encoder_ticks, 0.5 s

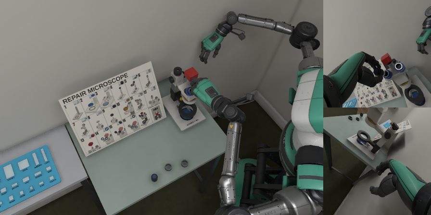R joints 97 86 -82 91 117 -68 -50, 501 -422 131, 0 0 -100, 64 77 0, 46, tips 15 16 125, 24 77 126, 6 77 125, -10 40 66, -21 39 59. L joints 106 40 -73 122 48 -54 56, 511 -65 321, 44 -37 -82, -63 53 -57, 21, tips 15 -29 124, 23 -64 125, 6 -64 124, -10 -43 56, -22 -41 51. Torso joints 178. Base. Camera 479 617 1229, 13 -52 -84, -96 -27 2
3152,3032,1116,3089,3384,1279,1479,46,15,16,125,24,77,126,6,77,125,-10,40,66,-21,39,59,3250,2500,1215,3437,2597,1428,2687,21,15,-29,124,23,-64,125,6,-64,124,-10,-43,56,-22,-41,51,178,0,0,2048

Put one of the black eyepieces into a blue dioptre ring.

3153,3032,1116,3089,3384,1278,1480,46,15,16,124,24,77,125,6,77,125,-10,40,66,-21,39,60,3238,2483,1207,3427,2572,1435,2693,6,17,-47,119,22,-56,123,6,-56,121,-10,-42,56,-21,-41,51,178,0,0,2048
